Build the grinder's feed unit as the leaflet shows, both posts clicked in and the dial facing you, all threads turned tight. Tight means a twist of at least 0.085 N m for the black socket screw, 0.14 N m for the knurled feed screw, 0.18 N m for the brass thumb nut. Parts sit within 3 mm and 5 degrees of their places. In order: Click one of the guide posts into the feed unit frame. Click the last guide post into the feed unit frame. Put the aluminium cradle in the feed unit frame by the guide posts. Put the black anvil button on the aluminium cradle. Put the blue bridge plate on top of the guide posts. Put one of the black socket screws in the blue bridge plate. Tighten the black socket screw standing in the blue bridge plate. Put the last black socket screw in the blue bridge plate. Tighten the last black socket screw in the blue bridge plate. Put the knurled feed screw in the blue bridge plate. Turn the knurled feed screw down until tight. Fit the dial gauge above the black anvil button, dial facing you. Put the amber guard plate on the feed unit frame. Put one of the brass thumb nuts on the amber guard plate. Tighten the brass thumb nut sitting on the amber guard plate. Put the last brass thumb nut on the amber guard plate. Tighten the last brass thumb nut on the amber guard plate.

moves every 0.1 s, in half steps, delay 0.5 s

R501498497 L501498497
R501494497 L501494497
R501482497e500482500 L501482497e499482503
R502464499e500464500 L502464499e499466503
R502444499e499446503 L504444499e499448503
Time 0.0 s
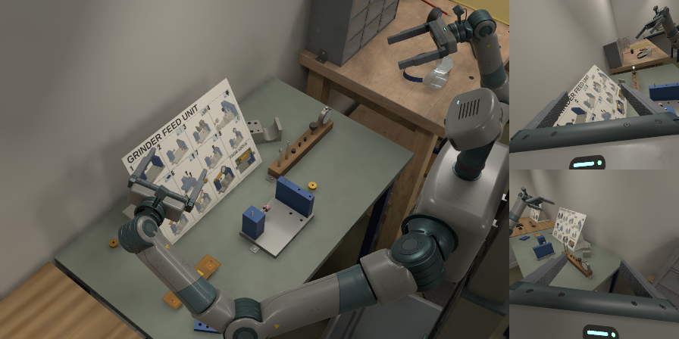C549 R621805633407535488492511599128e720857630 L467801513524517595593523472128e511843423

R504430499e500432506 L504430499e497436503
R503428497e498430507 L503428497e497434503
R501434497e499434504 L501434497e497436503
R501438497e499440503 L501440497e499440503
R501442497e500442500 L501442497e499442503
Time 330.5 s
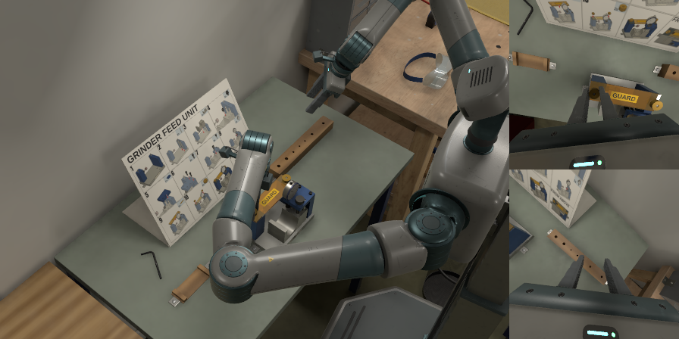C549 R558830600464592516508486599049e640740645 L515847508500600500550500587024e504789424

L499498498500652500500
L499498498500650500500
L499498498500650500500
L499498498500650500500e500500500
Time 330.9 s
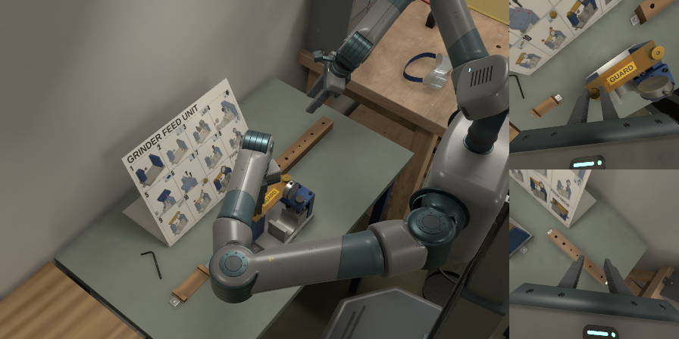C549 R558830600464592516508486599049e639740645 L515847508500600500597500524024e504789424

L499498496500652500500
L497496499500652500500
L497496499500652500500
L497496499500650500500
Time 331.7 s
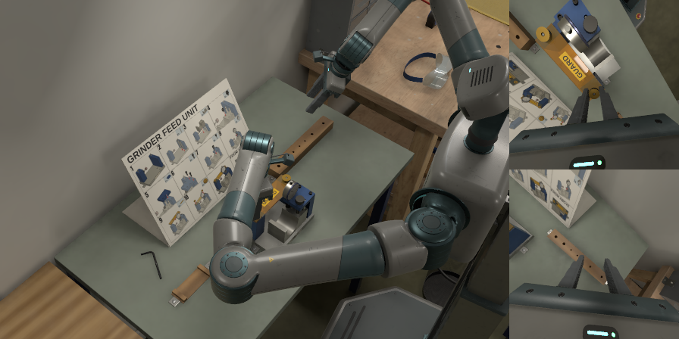C549 R558830600464592516508486599049e639740645 L515847508500600500518500402024e505790424

L498496501501562502500e499494503
L503498497500480500500
L503498497
hold
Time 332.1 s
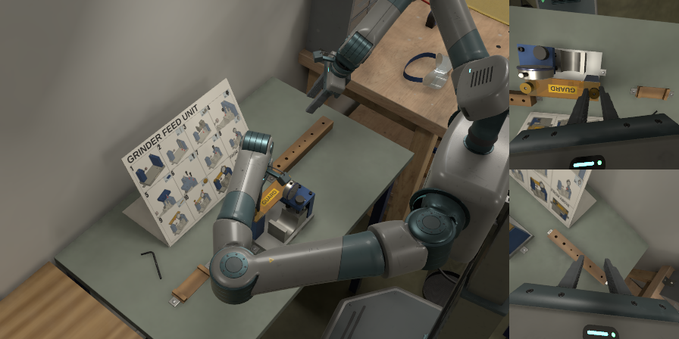C549 R558830600464592516508486599049e639740645 L515847507501600500441500419024e505790424

hold
hold
L503498497500508500500
L503496497500520500500
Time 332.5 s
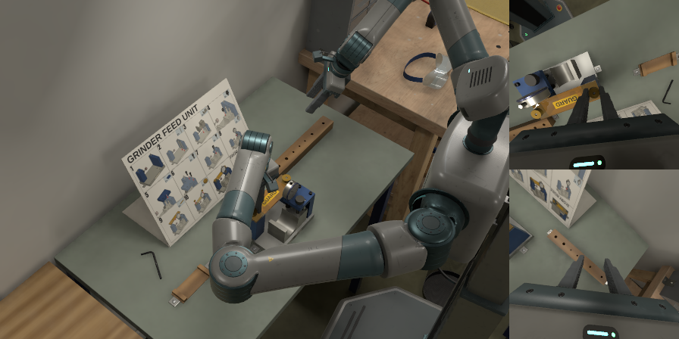C549 R557830600464592516508486599049e640740645 L515847508500600500429500430024e504789424

L503496497500532500500
L503496497500538500500
L503496497500540500500
L503496497500540500500
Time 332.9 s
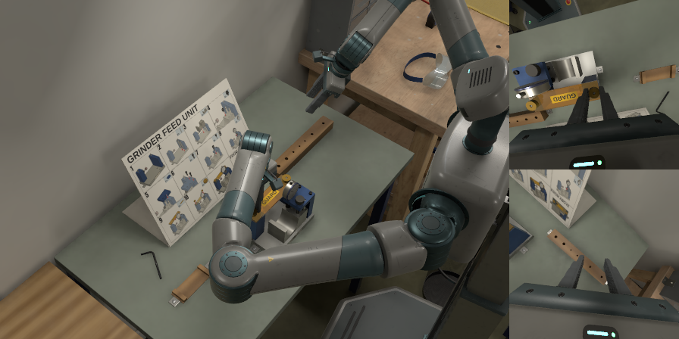C549 R558830600464592516508486599049e640740645 L515847508500600500433500426024e504789424

L503496497500530500500
hold
hold
hold
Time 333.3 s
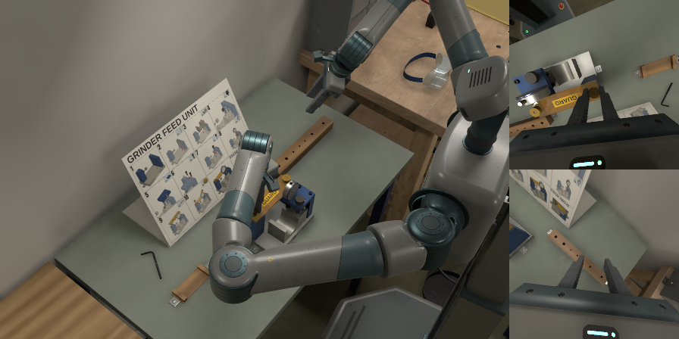C549 R558830600464592516508486599049e640740645 L515847508501600500421501438024e504789424

hold
L503496497498504501518
hold
hold
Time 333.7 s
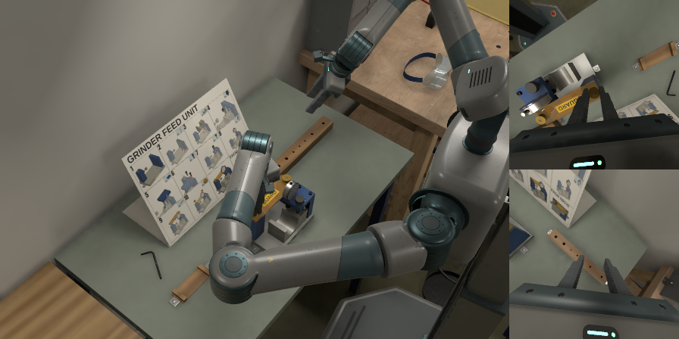C549 R558830600464592516508486599049e640740645 L515847508501600500415501448024e505789424

L502498499
L500494500500500500500
L499476496501494502500
L495456491501484504500
L486440477505460509500
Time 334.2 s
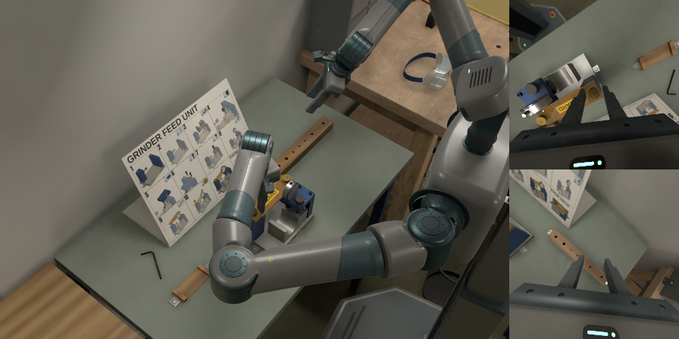C549 R558830600464592516508486599049e640740645 L515847507500600500414500449042e504789424

L475436464506434513503
L467448452510412516500
L461462448512400517500
L460474444516394518500
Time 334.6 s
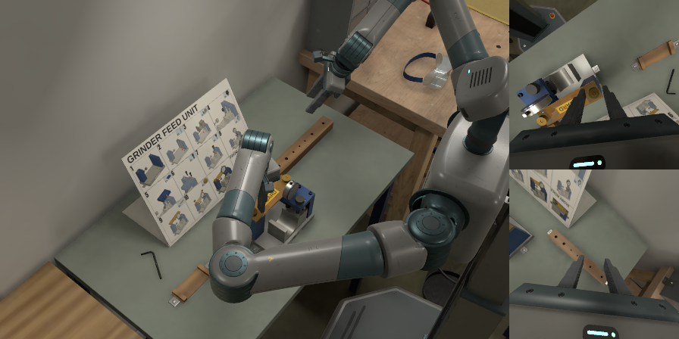C549 R557830600464592516508486599049e640740645 L515846507500600499414500449042e504789424

L458480444520392516500
L460484444523392518500
L460484444527394516503e527498430
L460484444528394516500e529496429
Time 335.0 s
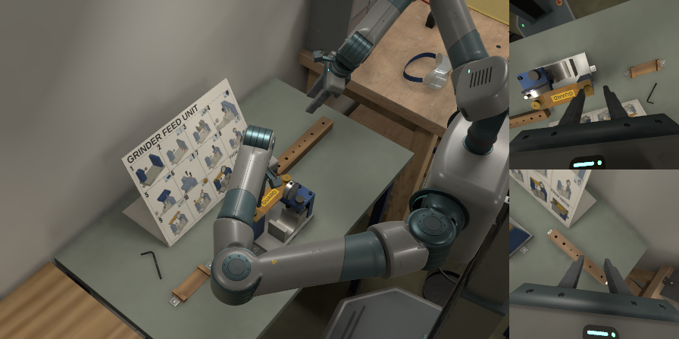C549 R558830600464592516508486599049e640740645 L512837503494600501432497427045e506784419

L459484442532396514500
L460484444534398512500
L461484448535404511500
L468486454533416510500
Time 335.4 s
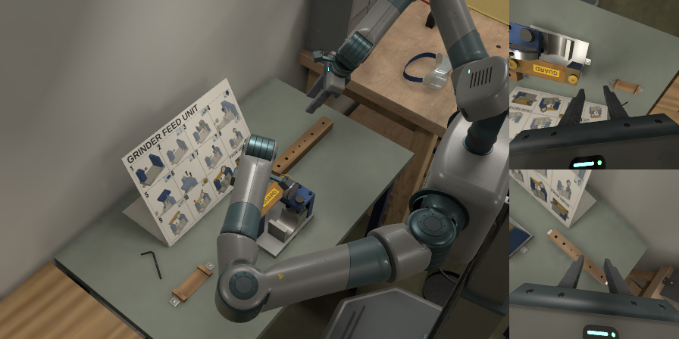C549 R558830600464592516508486599049e640740645 L504834493482598505490504401045e510783406

L475490462528432508500
L483492474521452506500
L490494482514468504500
L495496491
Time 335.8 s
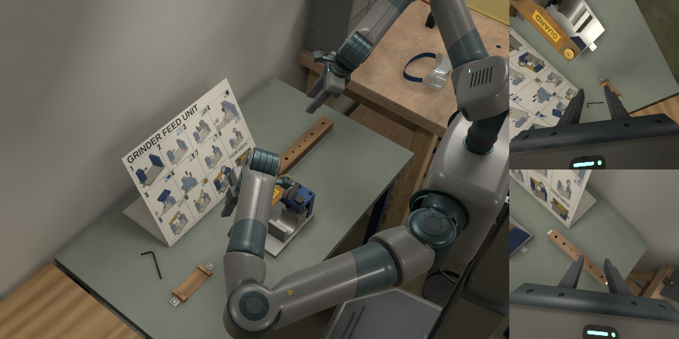C549 R558830600464592516508486599049e640740645 L498831485471595508543521412048e515783394

hold
hold
hold
hold
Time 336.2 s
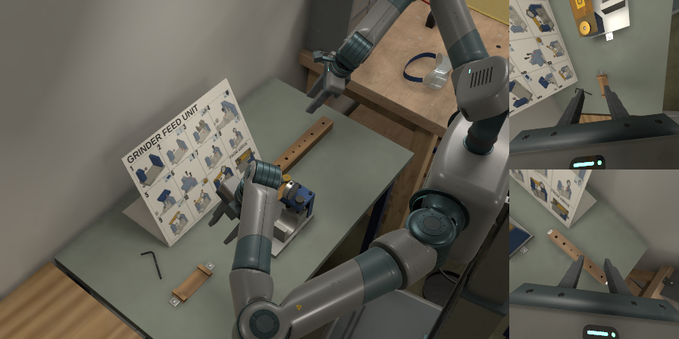C549 R558830600464592516508486599049e640740645 L493830479463592511570535438048e519784388

hold
hold
hold
hold
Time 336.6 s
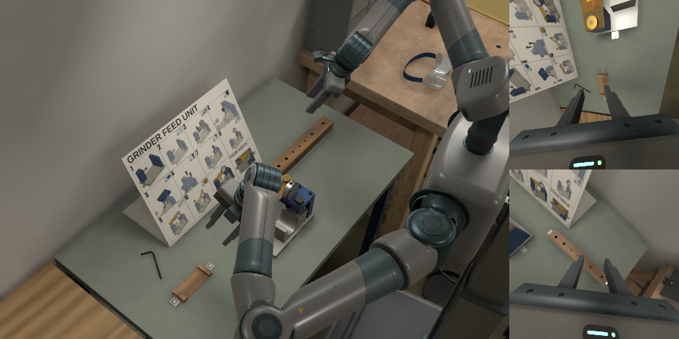C549 R557830600464592516508486599049e640740645 L492830478462592511573537442048e519784388

hold
hold
hold
hold
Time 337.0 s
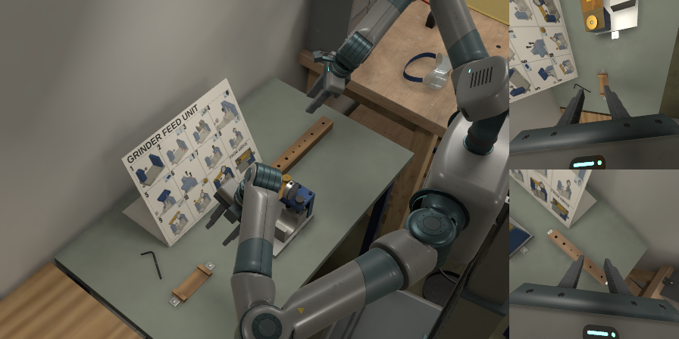C549 R557830600464592516508486599049e640740645 L492830478462592510573537442048e519784388

hold
hold
hold
hold
